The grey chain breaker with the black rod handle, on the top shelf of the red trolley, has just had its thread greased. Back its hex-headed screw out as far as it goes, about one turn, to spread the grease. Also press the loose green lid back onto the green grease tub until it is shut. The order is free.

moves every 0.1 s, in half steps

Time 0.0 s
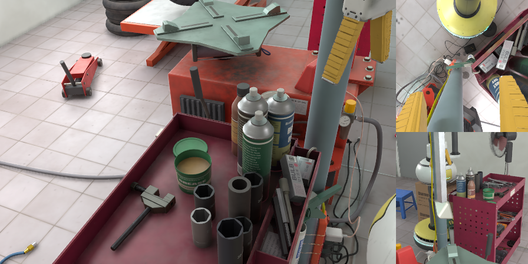C538 R571598413500600500416500446111e591465338

R500500500500500500489
R480496486
R451492469
R423488456
R402488458
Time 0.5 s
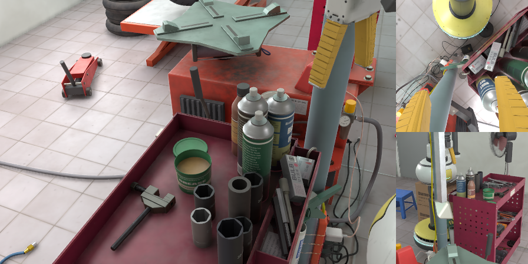C538 R560596407501600500416501446100e592464334

R391488472500502502500
R384492489500506502500
R382494511497508504500
R385498530497508504500
R389500541499506504500
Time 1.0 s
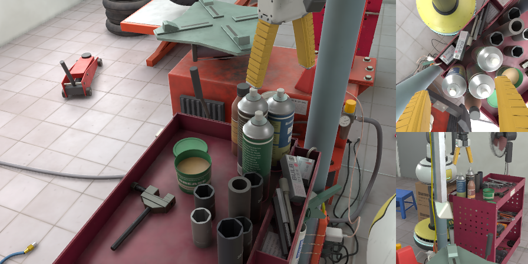C538 R531594409501600500413501451100e584465342

R389500543500506502500
R391500543500508502500
R388500547500508502500
R390506545501508504500
R393516544501508504500
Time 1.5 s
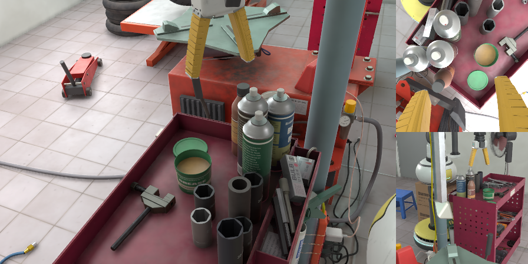C538 R504595420501600500410501456100e568472355

R403540540502508502500
R419568532500506502500
R445592523500506502500
R470606511
R485612503502504502500
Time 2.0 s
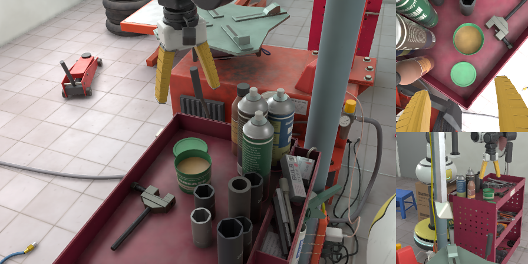C538 R488616426501600500408500461100e550485369

R491614503
R493604503
R494590501
R496558499
R500526500
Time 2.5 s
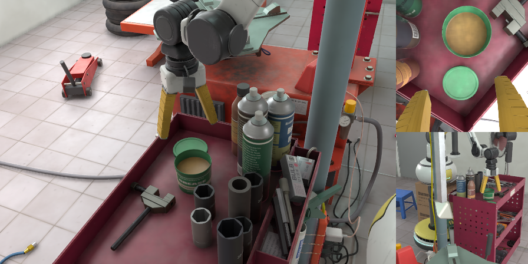C538 R487638426500600500408500462100e539500378

hold
hold
R500500502
R499514518
R498532532
